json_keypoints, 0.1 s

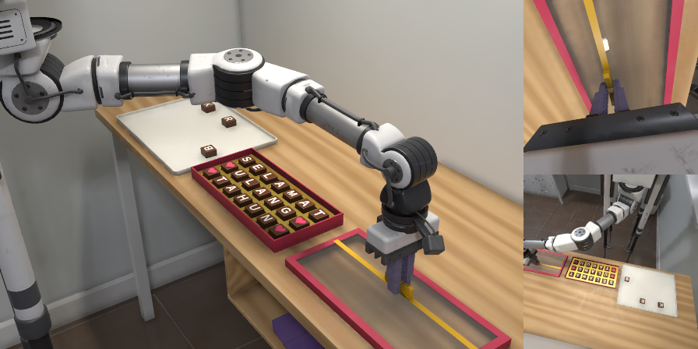R 645 -521 30, 0 -1 -100, -100 -1 0, 11. Base. Camera 62 -1114 706, 43 76 -50, 86 -51 -4
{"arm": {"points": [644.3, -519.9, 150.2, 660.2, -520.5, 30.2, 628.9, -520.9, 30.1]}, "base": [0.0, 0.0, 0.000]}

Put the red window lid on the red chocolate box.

{"arm": {"points": [644.1, -519.7, 152.2, 658.7, -520.5, 32.2, 630.4, -520.9, 32.1]}, "base": [-0.1, 0.1, 0.000]}
